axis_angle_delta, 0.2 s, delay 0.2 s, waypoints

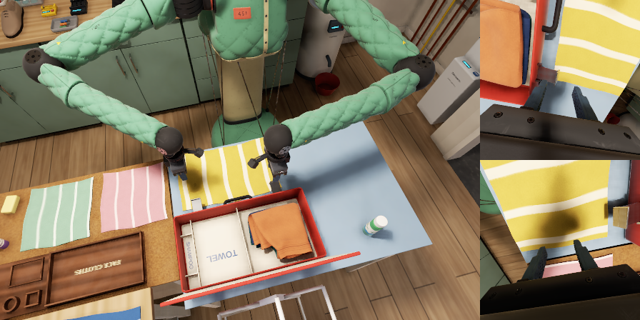R 606 -391 912, 0 0 -100, 100 0 0, 51. L 714 -70 956, 1 1 -100, -100 0 -1, 49. Base. Camera 1119 -261 1836, -48 9 -87, 23 97 -3

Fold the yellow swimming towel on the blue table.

right position: 0.0 0.0 0.0; rotation: -0.98 0.16 0.11 0.1
left position: -5.0 0.6 -1.7; rotation: 0.00 1.00 0.00 0.3
base: 0.0 0.0 0.0
